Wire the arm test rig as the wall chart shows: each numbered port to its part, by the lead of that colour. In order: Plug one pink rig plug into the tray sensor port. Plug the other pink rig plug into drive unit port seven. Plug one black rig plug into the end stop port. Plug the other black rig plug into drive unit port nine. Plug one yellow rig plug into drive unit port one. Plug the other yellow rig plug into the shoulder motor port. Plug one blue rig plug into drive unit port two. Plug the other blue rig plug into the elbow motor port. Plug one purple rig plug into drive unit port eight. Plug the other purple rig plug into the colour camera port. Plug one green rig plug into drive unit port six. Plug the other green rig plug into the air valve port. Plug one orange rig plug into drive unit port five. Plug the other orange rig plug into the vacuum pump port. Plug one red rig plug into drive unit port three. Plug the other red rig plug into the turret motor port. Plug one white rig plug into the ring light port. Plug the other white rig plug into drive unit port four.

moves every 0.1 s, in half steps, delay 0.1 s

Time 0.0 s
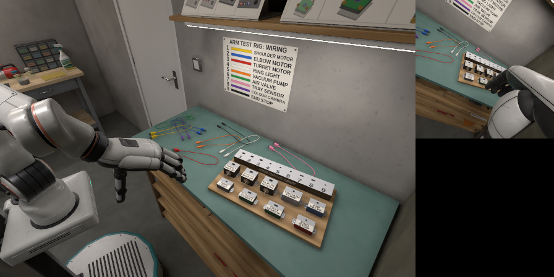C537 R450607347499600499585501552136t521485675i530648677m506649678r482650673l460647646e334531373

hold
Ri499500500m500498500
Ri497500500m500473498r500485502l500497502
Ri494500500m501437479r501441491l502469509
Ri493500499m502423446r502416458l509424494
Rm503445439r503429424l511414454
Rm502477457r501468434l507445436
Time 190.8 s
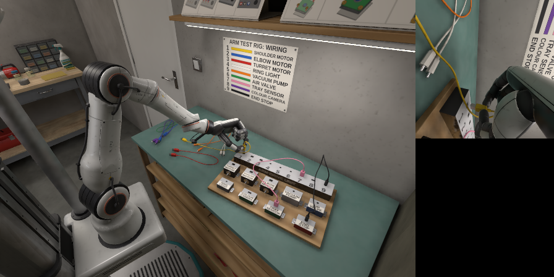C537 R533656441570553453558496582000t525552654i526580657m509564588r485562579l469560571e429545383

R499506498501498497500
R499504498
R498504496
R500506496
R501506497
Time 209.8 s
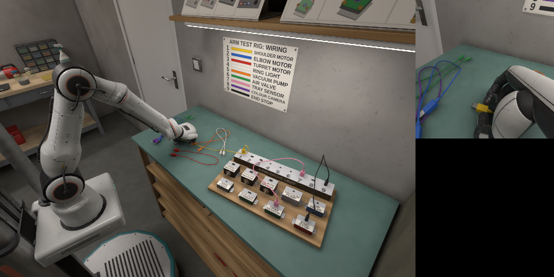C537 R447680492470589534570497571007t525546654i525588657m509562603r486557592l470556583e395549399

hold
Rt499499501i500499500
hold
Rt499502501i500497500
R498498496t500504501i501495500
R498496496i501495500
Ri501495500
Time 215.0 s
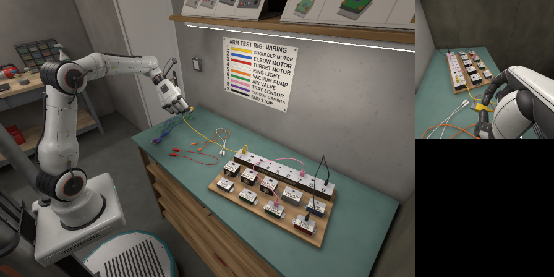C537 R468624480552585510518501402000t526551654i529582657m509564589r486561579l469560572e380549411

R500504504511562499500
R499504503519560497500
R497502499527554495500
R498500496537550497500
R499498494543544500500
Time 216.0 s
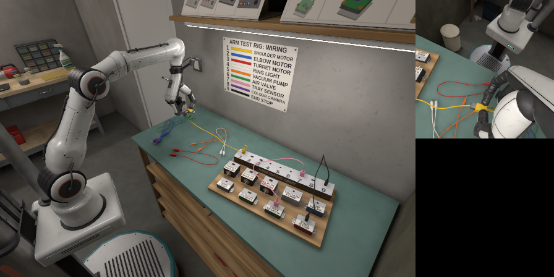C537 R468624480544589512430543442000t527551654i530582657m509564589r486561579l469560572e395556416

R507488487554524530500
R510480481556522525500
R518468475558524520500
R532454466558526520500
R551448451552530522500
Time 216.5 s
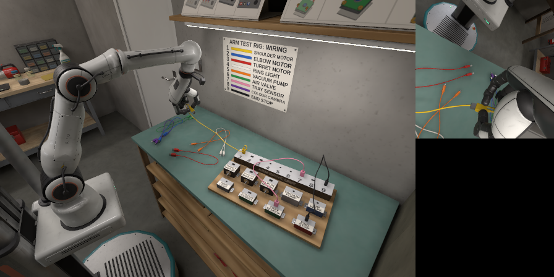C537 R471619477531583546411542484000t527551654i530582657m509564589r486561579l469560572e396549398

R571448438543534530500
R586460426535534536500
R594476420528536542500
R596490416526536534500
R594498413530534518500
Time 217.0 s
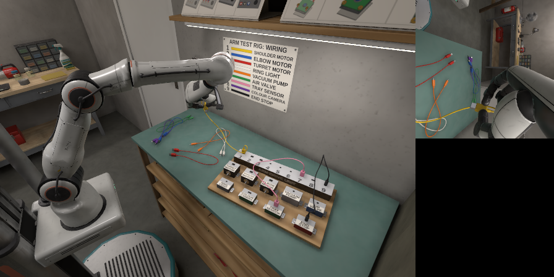C537 R492609460525574562404511525000t527551654i530582657m509564589r486561579l469560572e408552387

R593500409533534503500
R591504410532532492500
R591504410529528491500
R593504411527524500500
R593508411525526509500
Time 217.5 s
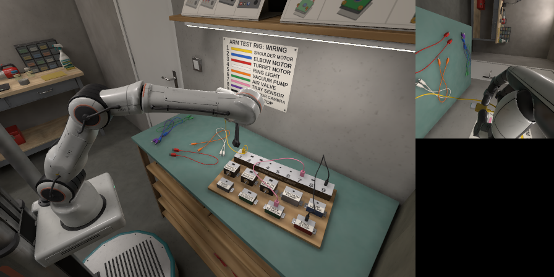C537 R518609437541557572414496552000t527551654i530582657m509564589r486561579l469560572e418558374

R588518414528530524500t505520490
R571542420529528525500
R548578428524524519500
R522602443513512502500
R499610462497494481500
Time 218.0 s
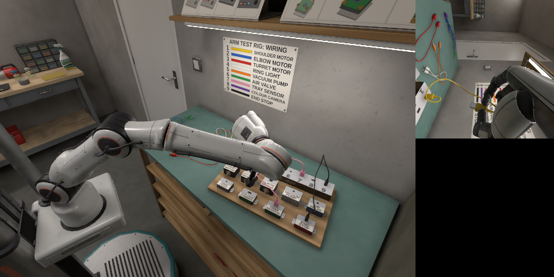C537 R537621416546550574431468565000t528551654i530582657m509564589r486561579l469560572e433574362

R488604477486484469500
R486590487483482468500
R489576492485486476500
R494564497491492487500
R496550500
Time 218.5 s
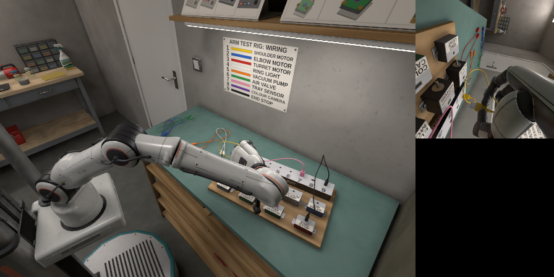C537 R536646411548545575418493556000t528551654i530582657m509564589r486561579l469560572e437581360

R496536500497500499500t504518491i500482489
R497520499t503514494i499485492m500501499r499501499l500500499
Rt501509496i498490494m500501498r499501498
Rt501508496i499491495m500501499r500501499
R498496501498500501500i501492496l501500500
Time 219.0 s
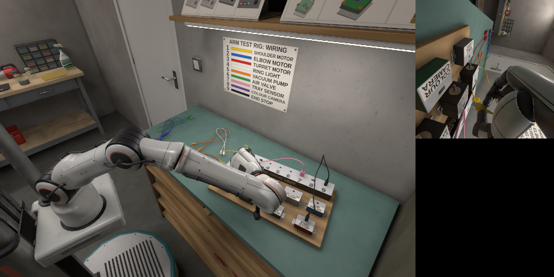C537 R535654410548546575417494556002t528550655i526581656m509565587r485562578l468560571e439584360

Rm500500501r500500501
hold
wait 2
R496498502
hold
R496498502t500509496l501500501
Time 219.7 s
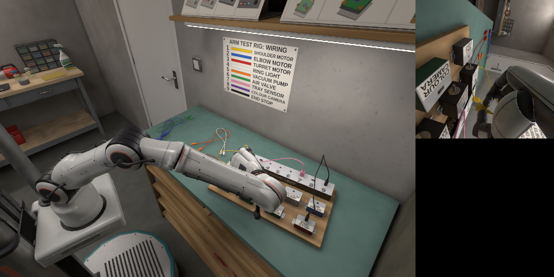C537 R535654411547546575417494556002t528550654i526581656m509565588r486562579l469560571e439583360

hold
hold
hold
R500500500499500498500
R502504499
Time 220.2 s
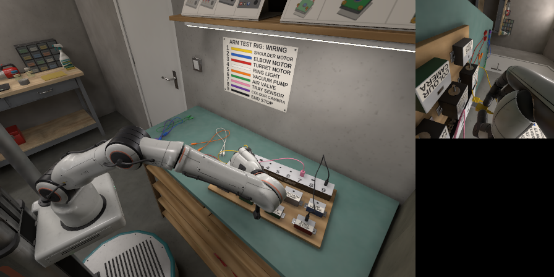C537 R535654411547546575417494556002t528550654i526582656m509565588r486562579l469560572e439583360

R501506497499498498500
R499508498498498496500
R500506500
R502504499499500498500
R501506497497500499500t499509496
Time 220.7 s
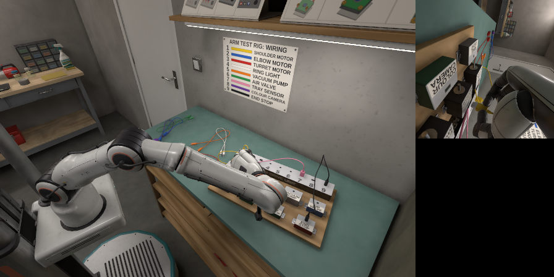C537 R536656410548546575417496555002t528550654i526582656m509565588r486562579l469560572e440585360

R501506497496500497500
R500504500
R498504501
R498504501
R496504500
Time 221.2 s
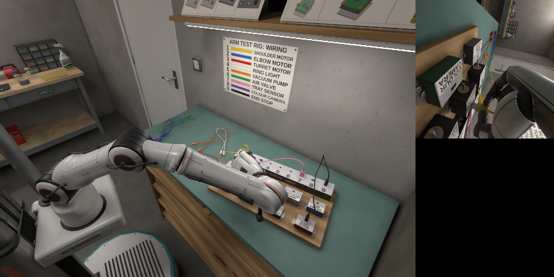C537 R537658410548547574417498555002t526550654i526582656m509565588r486562579l469560572e440586360

R496502500
R496502502
R496502502t502511496i502489495m500499501
R495504503t502513494i503487493
R493504504t502515493i503485492
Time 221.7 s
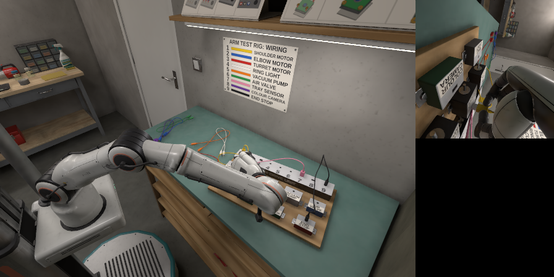C537 R537658410548547574417498555001t525550654i526582657m509564589r486562579l469560572e440586360

R493504504t503517492i503483491
Rt504519491i503481489
Ri504480488
hold
Rt505519491
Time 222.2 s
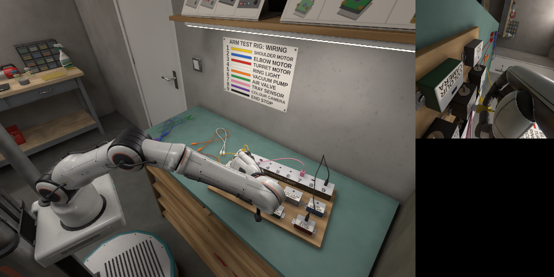C537 R536659411548547574417498555001t524551654i528582657m509564589r486562579l469560572e440585360

hold
hold
R498498501
R498492501
R498490501
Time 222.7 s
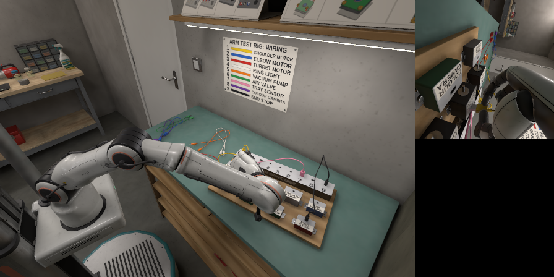C537 R536658411548547574417498555000t526551654i530581657m509564589r486562579l469560572e440585360

R497488499t503516493i499484491m500501499r500500499
R496488500t503511495i498488493m500501498r500501498l500500499
R496490502t503508497i498491495r500500498
Rr500500499
Rt501509496i501492496m500500501
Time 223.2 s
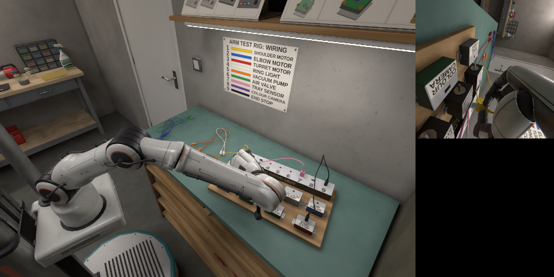C537 R536656411548547574417498555002t527550654i526582656m509565587r486562578l468560571e439584360

hold
R497498499
hold
R501498497
R505496497
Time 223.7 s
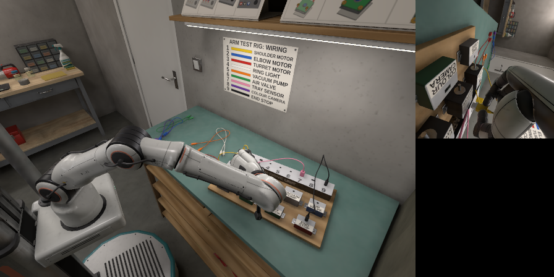C537 R536656411548547574417498555002t527550654i526582656m509565588r486562578l468560571e439584360

R505496497498500501500
R504496495
R504496495
R504498495501502502500
R505496497
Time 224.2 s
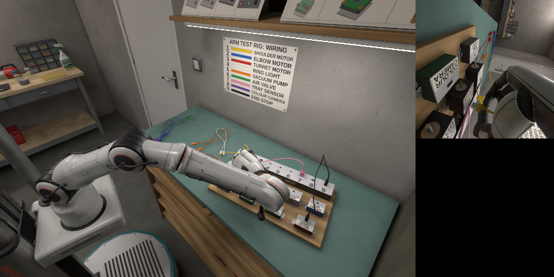C537 R538656409548548574417498555002t527550654i526582656m509565588r486562578l468560571e440586360

R504496498
R502498499
R499500498
R497502499498500501500
hold
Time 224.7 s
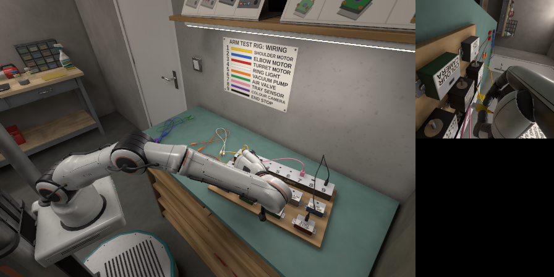C537 R539656409548548573417497556002t527550654i526582656m509565588r486562578l468560571e441588360

R498500501
R498502501
hold
R496502502
R496502500
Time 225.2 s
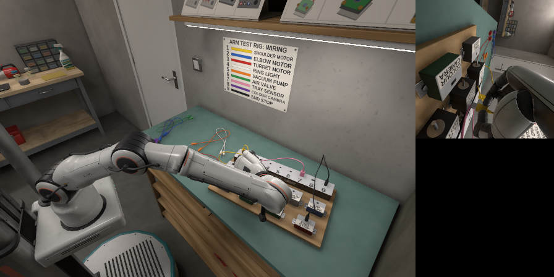C537 R539657409548549573417497556002t527550654i526582656m509565588r486562578l468560571e441588360

hold
R496500500
R493500504
R491500505
R490498503t500511495i501489494m500499501r499500501l501500501
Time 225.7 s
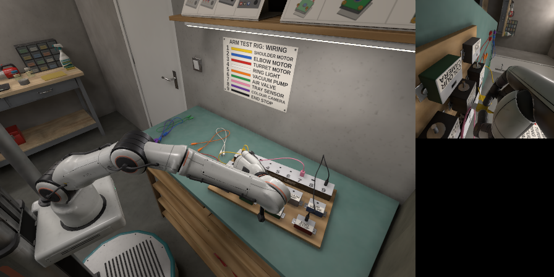C537 R538658409548549573417497556002t527550654i526582656m509565588r486562578l468560571e441587360

R488496504t500509496i501491495
R488496504i502491496
R489498506
R489498506
R488498504
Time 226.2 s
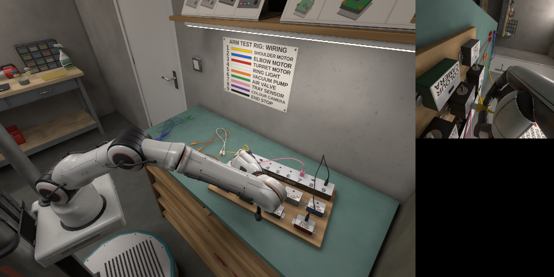C537 R536658410548549573417497556001t526550654i526582657m509564589r485562579l468560572e440585360

R487498505
R487498505
R488498504
R496496502
R504496498
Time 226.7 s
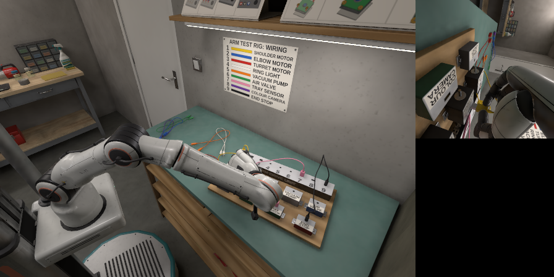C537 R534658411548549573417497556001t526550654i526582657m509564589r485562579l468560572e438582361

R507498496
R509498495
R507498496
R506498495
hold
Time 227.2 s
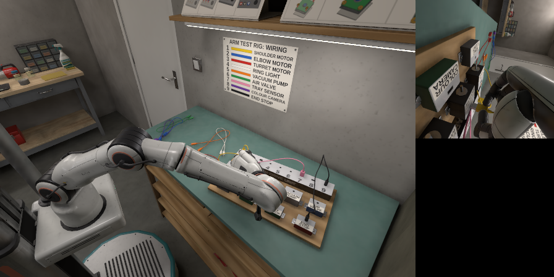C537 R536658410547549573417497556001t526550654i526582657m509564589r485562579l468560572e440585360

hold
hold
R497496504498502496500
R494496505495502494500
R492498506
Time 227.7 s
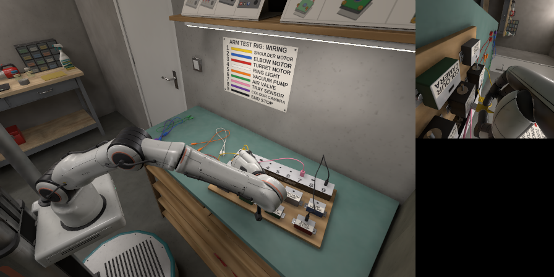C537 R537658410549549572417499556001t526550654i526582657m509564589r485562579l468560572e439584360

R495502503496500497500
R498504501
R497504499
R497506499
R497504499
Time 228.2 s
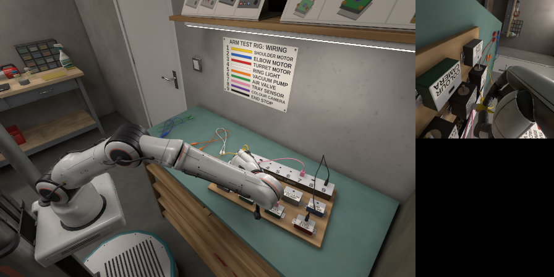C537 R536659411550550571417502556001t526550654i526582657m509564589r485562579l468560572e438582361

R498502501
Rt501511495i502489494
Rt501513494i502487493
Rt501515493i502485492
Rt502517492i503483490
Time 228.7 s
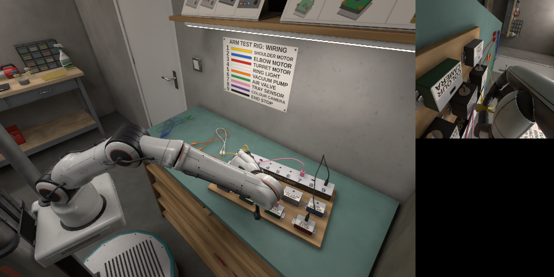C537 R536659411550550571417502556001t526550654i526582656m509564589r485562579l468560572e438582361

R497500499t502520490i504480488
hold
R499502498
R501504497500500500500
R503506496
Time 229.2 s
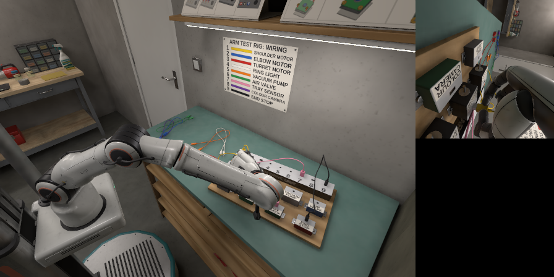C537 R536659411549550571417501556000t526551654i529582657m509564589r485562579l468560572e439583361

R500508496
R498510496
R496510497
R496510497
R501510497
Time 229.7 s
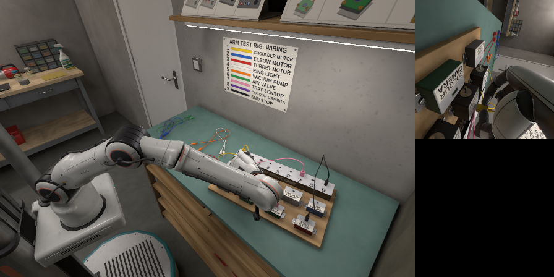C537 R536660411550549571418501557000t525552654i529582657m509564589r485562579l468560572e439583361

R503512496
R503514496t504518491
hold
R500514500
R498516501
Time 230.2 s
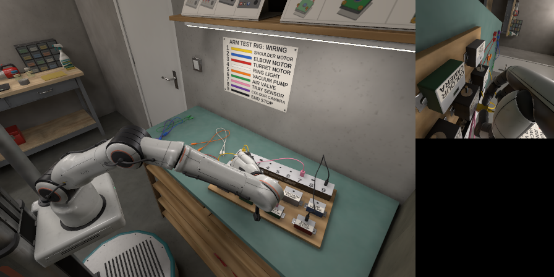C537 R536661411550550571418501557000t526551654i529582657m509564589r485562579l468560572e439584361

hold
R501516497
R502518495
Rt502519490
R500500500500500500500
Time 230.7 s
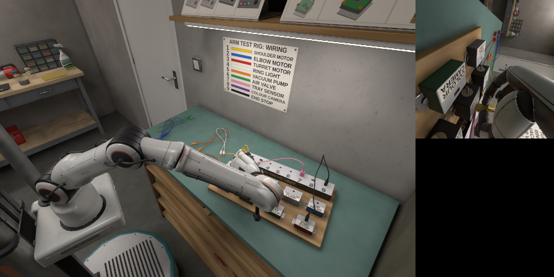C537 R536661411550550571418501557000t526551654i529582657m509564589r485562579l468560572e439584361

hold
hold
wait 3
Rt501515492i500483490
R496498497t500506497i499493497
Rt500499500i501500500l500500501
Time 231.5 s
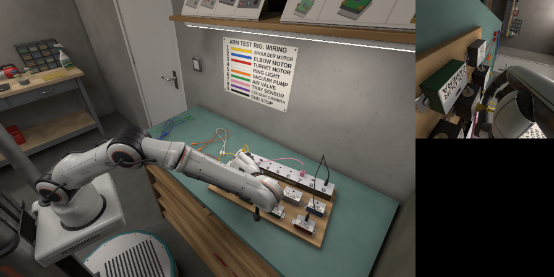C537 R536661411549550571418501557000t526551654i529582657m509564589r485562579l468560572e439584361

Rt500499500i501501500l500500501
Rt500499500i501502500l501500500
R496496497t500498500i500502500l501500500
R490486489t500495500i500505499m500500502r500499501l501499501
R483472480t499495500i499505499m500499508r501497504l501498505
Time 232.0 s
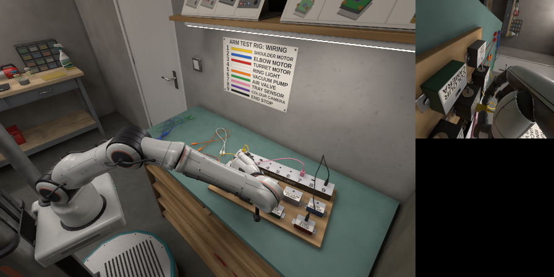C537 R536661410550550571418501557005t526548654i529585657m509564589r485562579l468560572e439583361

R481448476497498499500i497503500m500499508r501495507l501497507
R483432480496496497500t499499500m499500509r500499507l501498504
R489428488485488492500t499500500i498500500m499499508r500499505l501497505
R494438497472478485500i498500500m500499507l501498504
R497458504462470479500i499500500r500500503
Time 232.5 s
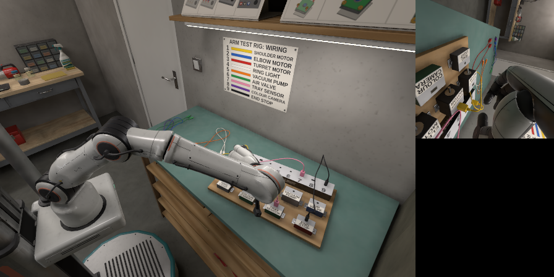C537 R532646405548553570415510551010t525544654i526589657m509562602r486558588l469555580e434575360

R498478505457466477500m500500502r500500503l501500503
R499484507454464477500r500500503
R499484507452464477500r500500503
R499484507450466478500r500499502l500501501
R499486507450466481500
